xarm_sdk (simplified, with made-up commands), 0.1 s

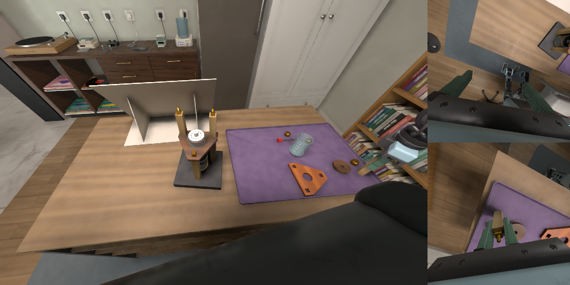R 310 -635 66, 0 0 -100, -47 88 0, 20. L 329 300 383, 0 0 -100, 0 -100 0, 110. Base. Camera 198 -20 500, 62 -17 -76, -26 -97 0
right.set_servo_cartesian([310.0, -635.1, 66.2, 179.9, 0.0, -152.0])
right.set_gripper_position(155)
left.set_servo_cartesian([329.4, 299.7, 382.9, -180.0, -0.1, 0.0])
left.set_gripper_position(850)
base.move(0.0, 0.0, 0.0)

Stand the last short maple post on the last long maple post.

right.set_servo_cartesian([310.1, -635.1, 66.4, 179.8, 0.0, -152.0])
right.set_gripper_position(0)
